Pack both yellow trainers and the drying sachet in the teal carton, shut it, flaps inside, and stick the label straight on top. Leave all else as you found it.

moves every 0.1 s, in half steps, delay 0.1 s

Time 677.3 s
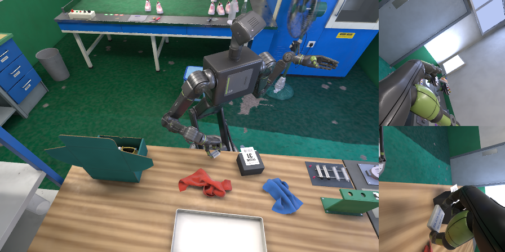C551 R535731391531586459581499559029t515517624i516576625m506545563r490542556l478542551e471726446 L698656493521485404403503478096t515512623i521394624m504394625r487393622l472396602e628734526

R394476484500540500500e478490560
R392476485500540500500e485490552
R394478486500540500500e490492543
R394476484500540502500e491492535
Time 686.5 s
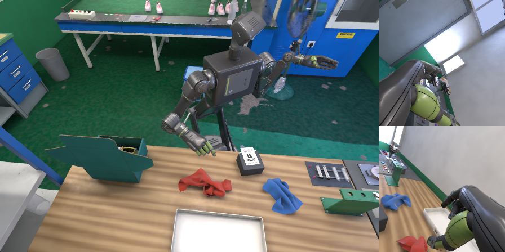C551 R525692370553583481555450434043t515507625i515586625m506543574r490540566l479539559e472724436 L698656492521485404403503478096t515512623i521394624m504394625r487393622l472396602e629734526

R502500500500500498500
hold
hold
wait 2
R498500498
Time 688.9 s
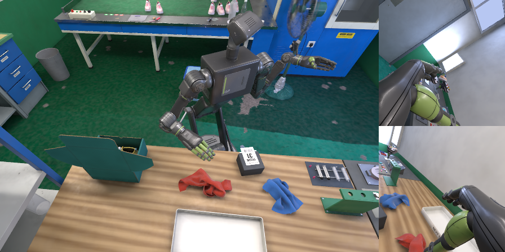C551 R518692371553582480553449433096t515488623i521606624m504606625r488606622l473601604e467725438 L693657490519485403402503480096t515512623i521394624m504394625r487393622l472396602e625734526

B476466480
B473462477
B469458474
R498498502 B466454472
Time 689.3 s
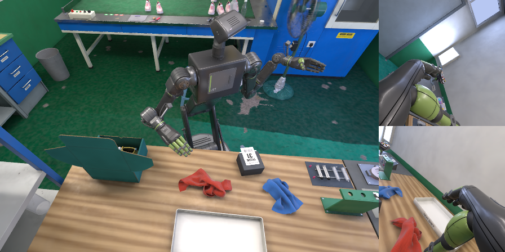C551 R491692378552582477549449429096t515488623i521606624m504606625r488606622l473601604e448725447 L674657486513485402401503486096t515512623i521394624m504394625r487393622l472396602e610734525

B464451470
B462447468
B460445466
R496500500 B459444466
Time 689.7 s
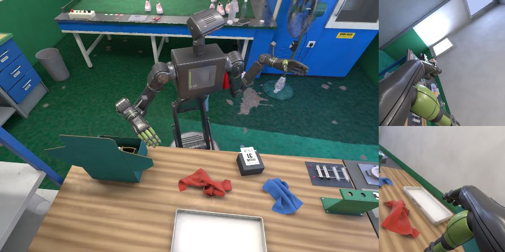C551 R455692391550582472542449425096t515488623i521606624m504606625r488606622l473601604e418725463 L646657481504485401400503496096t515512623i521394624m504394625r487393622l472396602e587734526

B458443465
B457442465
B458443465
B459443466
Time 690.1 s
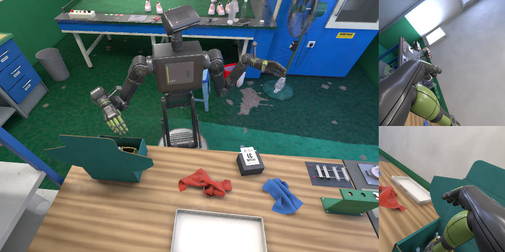C551 R414692409547582467534449421096t515488623i521606624m504606625r488606622l473601604e386725485 L614656478493485401400504506096t515512623i521394624m504394625r487393622l472396602e561734530

B460445467
B461447468
B463450469
B466453471
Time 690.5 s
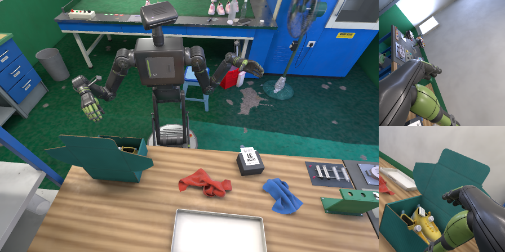C551 R378692431543582462525449418096t515488623i521606624m504606625r488606622l473601604e358725509 L584656480483485403401504516096t515512623i521394624m504394625r487393622l472396602e536734536

B469457474
B472462477
B476466480
B480471482
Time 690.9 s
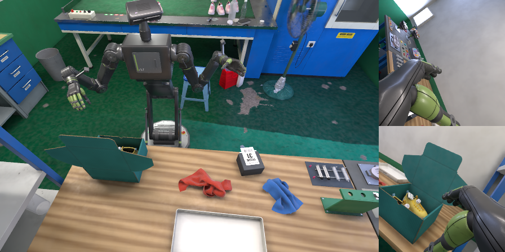C551 R352692450540582459519449416096t515488623i521605624m504606625r488606622l473601604e337725530 L561656483476484404403504524096t515512623i521394624m504394625r487393622l472396602e517734542

B484477486
B488483490
B492489494
B496495497
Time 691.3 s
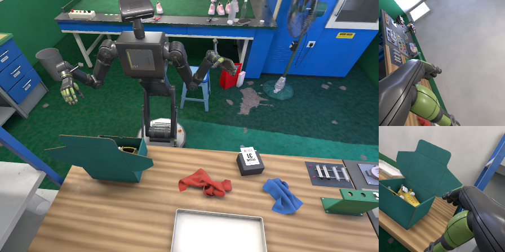C551 R339692460539582457516449416096t515488623i521605624m504606625r488606622l473601604e327725542 L550656485472484405404504527096t515512623i521394624m504394625r487393622l472396602e506734547

hold
hold
hold
hold
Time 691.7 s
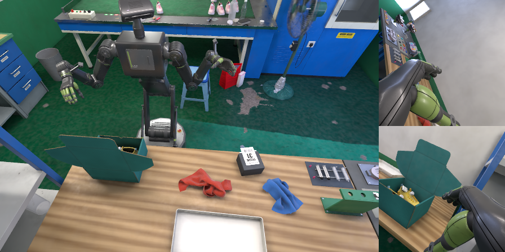C551 R339692460538582457516449416096t515488623i521605624m504606625r488606622l473601604e325725544 L550656484472485405404503528096t515512623i521394624m504394625r487393622l472396602e505734547

hold
R505494489t500514502i500491501m500490500r500491500l499491504 L493498489500504500500t500491501i500509501m500509500r500510500l500507504
R514486477500502500500t500517502i500488501m500488500r500488500l499489505 L487500471500508498500t500489501i500512501m500512500r500512500l500509505
R526476455498504502500t500515501i500487500m500488500r500489499l500488504 L477504448502512498500t500487501i500513501m500512500r500512500l501509504
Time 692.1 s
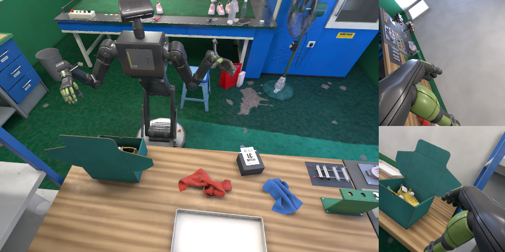C551 R340691459538582457516449416090t515495624i521600626m504601625r488601622l473595607e325725543 L548656483470485406405504530093t515507624i521400626m504399625r488399622l472399604e506734547

R538468436498506502500t500510500i500489500m500488500r500490499l500487501 L465506427502518498500t500488500i500511500m500512500r500512500l501510504
R546460421498508502500t500510500i500488500m500488500r500489500e476472422 L451506410502522496500t500488500i500511500m500512500r500512500l500508503
R550454413496510502500t500511500i500488500m500488500r500487500e483468405 L444504403502522496500t500498500i500499500m500501500r500505500
R553452408496510502500t500510500i500489500m500488500r500488500e492464396 L438504402502522498500t500488500i500505500m500503500r500505500l500506500
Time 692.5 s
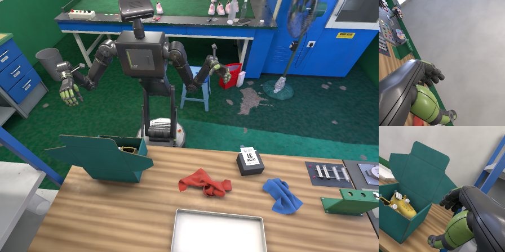C551 R348684445535582455512448415059t515510625i521584625m504585625r488587621l473579610e320720531 L539658467457487411410506543063t515492624i521415626m504414625r488414622l472411609e507734541

R555452410496510502500t500502500i500499500m500499500r500493500l500502500e506462393 L434504406504520498500t500496500m500505500l500503500
R553450410496510502500t500501500i500497500m500496500r500496500l500499500e519460392 L429502409504516498500t500497500i500503500m500505500l500503499
R553450410496510500500m500499500r500498500e534462394 L427500413504514500500t500497500i500501500m500501500r500502500
R556452412496508500500t501506499i500495500m500496500e542460399 L425500415504512500500t501482497i500508499m500504499r500501500
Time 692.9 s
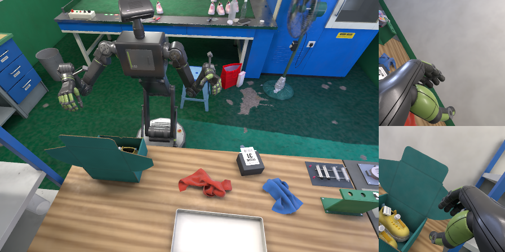C551 R360674425530582451508447416047t515516625i521578625m504579625r488577621l473579609e320711508 L524659446445489417417506555055t515487625i521417626m504417625r488417622l472416609e508734530

R556452412496508502500t500502500i500499500m500499500e551458405 L423500413504512500500t500501500i500500499m500501500
R554450412496510502500t500507499i500497500m500498500 L423500415504512500500i500499500m500501500
R556448412496510502500t500499500i500501500 L425498415504512500500i500497500
R556450412496508502500 L427500413504512500500
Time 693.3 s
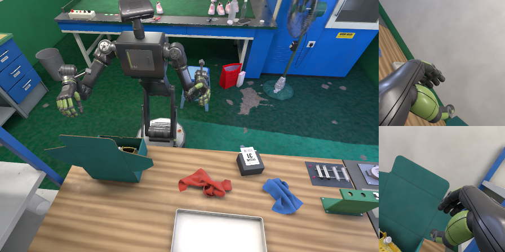C551 R371664405525582448503446416039t515521624i521574625m504576625r488576621l473578609e331702488 L508660426437492423422504563052t515486625i521418625m504419625r488418622l472416609e504733515

R556452412496508502500 L429500411504512500500t500501500
R556454414496510502500 L431500408504512498500
R554456416496510502500 L431500408504514498500
R554458416496508502500e554432458 L430500406502514500500
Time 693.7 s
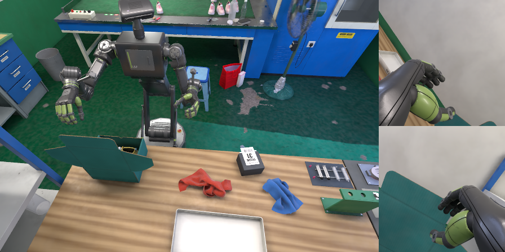C551 R383654385520581445498444417042t515518624i521575625m504575625r488576621l473578609e344689473 L492661406430495429429503570054t515488625i521419625m504419625r488418622l472416609e498730500

R550464421496508502500e535420466 L431500408502514500500e493466444
R541470430496508502500e530422475 L431502408504514498500e507460445
R534476440498506502500e540436480 L432502406504514498500e496456440
R524484459498504502500 L432502406504514500500
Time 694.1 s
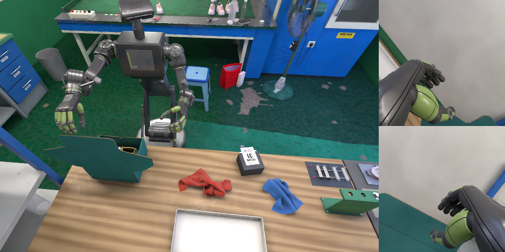C551 R393647368515581443495443418042t515518624i521575625m504575625r488576621l473578609e353673466 L477662385423497437437502577054t515488625i521419625m504419625r488418622l472416609e496722488

R516490476 L429500409504514500500e486446439
R507496491 L434500418504512498500e499444446
L447500429502510498500e495446452
L463500449502506500500
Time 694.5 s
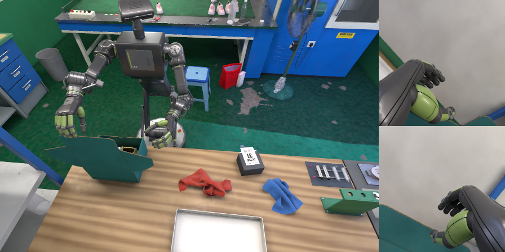C551 R396646363513581442494443418042t515518624i521575625m504575625r488576621l473578609e358667464 L463662366416500445445501584054t515488625i521419625m504419625r488418622l472416609e494711475

L477498470502504500500
R498498504500502500500 L489498487
hold
hold
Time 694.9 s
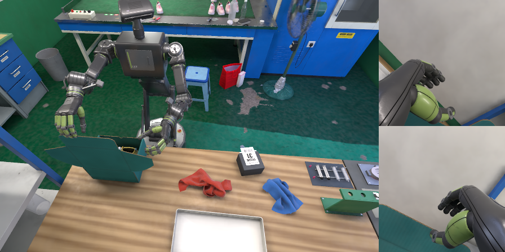C551 R396646363513581442494443418042t515518624i521575625m504575625r488576621l473578609e358667464 L458663360415500448448500585054t515488625i521419625m504419625r488418622l472416609e492705470

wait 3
R498496504 L498496504
L499494506
hold
R498496504
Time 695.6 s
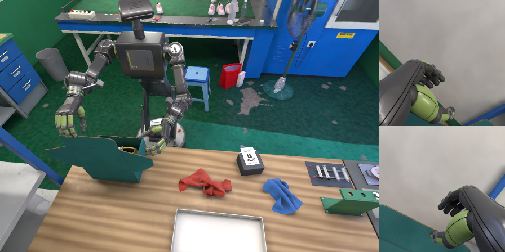C551 R396646363513581442494443418042t515518624i521575625m504575625r488576621l473578609e358667464 L458662360415500447447500585054t515488625i521419625m504419625r488418622l472416609e492706470

hold
hold
R498506502
R498514502
R498528502
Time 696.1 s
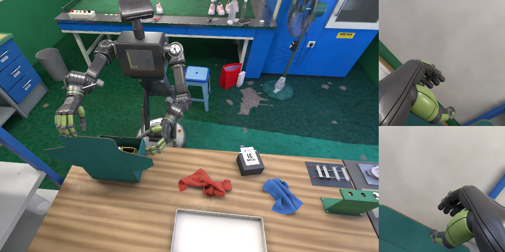C551 R396646363513581442494443418042t515518624i521575625m504575625r488576621l473578609e358667464 L458662360415500447447500585054t515488625i521419625m504419625r488418622l472416609e492706470

R498540502498500498500
R498548502
R496548500496500500500
R496540502
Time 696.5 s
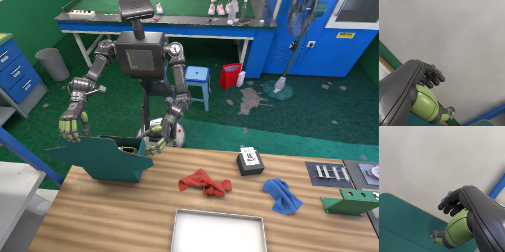C551 R396654363513580442493442419042t515518624i521575625m504575625r488576621l473578609e357674465 L458662360415500447447500585054t515488625i521419625m504419625r488418622l472416609e492706470

R498532502498500500500t500506500i500494500m500494500r500494500l500495500
R500520504498500500500t500502500i500499500m500499500r500493500l500494500
R500510504t500508499i500496499m500498499r500493500l500494500
Rt500504500i500495500m500495500r500495500l500495500
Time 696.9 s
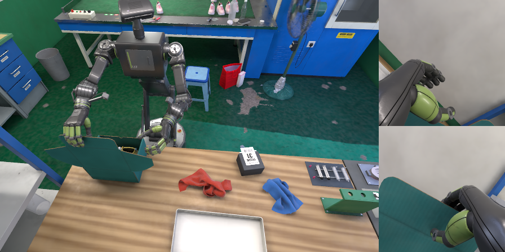C551 R395662363513579440494440420035t515522624i521572625m504572625r488572621l473574609e356680466 L458662360415500447447500585054t515488625i521419625m504419625r488418622l472416609e492706470

R498498502i500495500m500495500r500495500l500495500
R498498502t500503500i500496500m500496500r500495500l500495500
Rt500504500i500495500m500495500r500495500l500495500
Rm500495500r500495500l500495500
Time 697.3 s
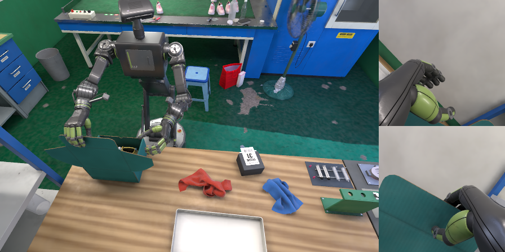C551 R395662363513579440494440420027t515526624i521568625m504568625r488565621l472567609e356680467 L458662360415500447447500585054t515488625i521419625m504419625r488418622l472416609e492706470

Rt500504500i500496500m500495500r500495500l500495500
Rt500504500i500495500m500495500r500495500
Rt500499500i500495500m500495500r500495500l500501500
Ri500495500m500495500r500495500
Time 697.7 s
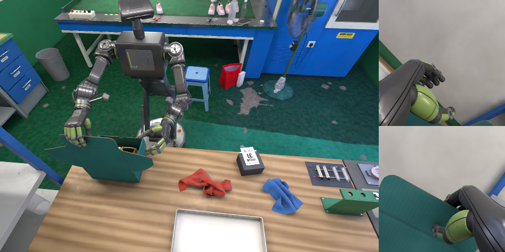C551 R395662363513579440494440420018t515529624i521562625m504562625r488559622l472562609e356680467 L458662360415500447447500585054t515488625i521419625m504419625r488418622l472416609e492706470

Ri500495500m500495500r500495500
Ri500495500m500495500r500495500
Ri501500500m500495500
Rt500502500i500499500r500497500l500499500
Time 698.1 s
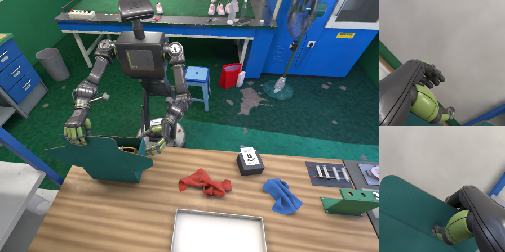C551 R395662363513579440494440420014t515527624i521557626m504555625r488553622l472564609e356680467 L458662360415500447447500585054t515488625i521419625m504419625r488418622l472416609e492705470

Rt500511498i500495498m500499499
Rt501517496i499491497m500499498
Rt502521493i499489495m500498497l500498500
Ri499491497
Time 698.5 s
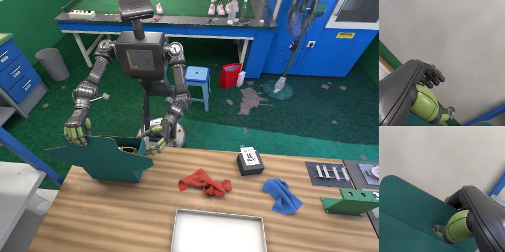C551 R395662363513579440494440420007t515531624i521554625m504552624r488550622l472563609e356680467 L458662360415500447447500585054t515488625i521419625m504419625r488418622l472416609e492705470

Rt501516494m500497499r500499500
Rt501515495i500492498l500498500
Rm500497500r500498500
Rt501516495i500491497m500497499r500498500
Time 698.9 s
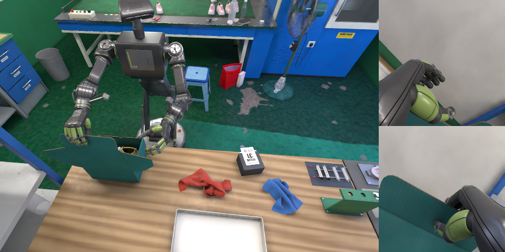C551 R395663363513579440494441420000t516535623i521551624m504550623r488550622l472561609e356680467 L458662360415500447447500585054t515488625i521419625m504419625r488418622l472416609e492705470

Ri499492497m500497499l500498500
Re494496501
Rt501517494r500497498e482488502
Rr500496498l501498500e474478501
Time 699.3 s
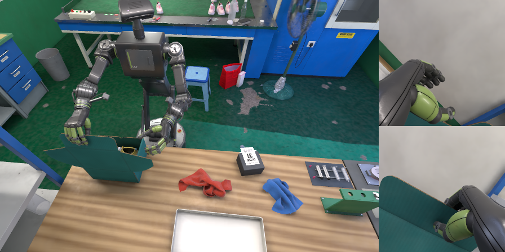C551 R395662363513579441494441420000t516535624i521550624m504549623r488549622l472559609e355680466 L458662360415500447447500585054t515488625i521419625m504419625r488418622l472416609e492706470

Re470474503
R498496502e476472500
R498496504496500500500e478482504
R499498508490500499500e484500504
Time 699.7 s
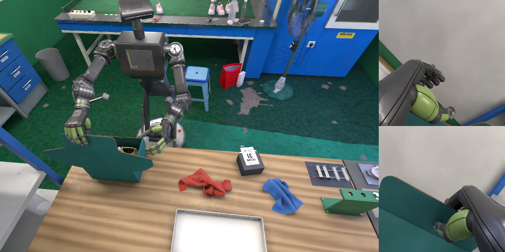C551 R395663363513579441494441420000t515535624i521550624m504549623r487548622l473557609e349674467 L458662360415500447447500585054t515488625i521419625m504419625r488418622l472416609e492706470

R499500514484500500500i500493498m500497499l500499499
R500502520478500502500
R501504526470500503500
R501506530464500504500
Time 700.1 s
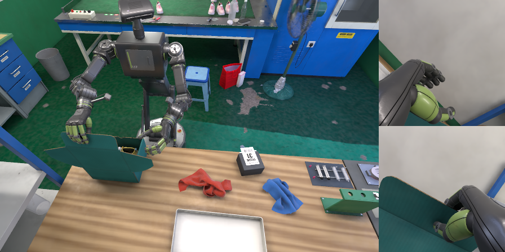C551 R396663365513573433494433426000t515535624i521550625m504549624r487548622l472556609e345677469 L458662360415500447447500585054t515488625i521419625m504419625r488418622l472416609e492706470

R501506532462500504500
R501508530460500504500
R501510530460500502500
R501512530460500502500
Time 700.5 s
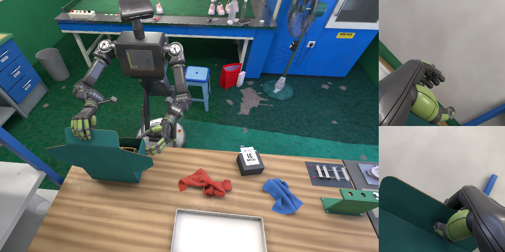C551 R396664371511554417496416445000t515535624i522550625m504549624r487547622l472556609e342690475 L458662360415500447447500585054t515488625i521419625m504419625r488418622l472416609e492705470

R501512528458500504500i499493497m501497498e520572536
R501512526458502504500e530572537
R500514522460502502500e538566534
R500518520462500502500e537556532
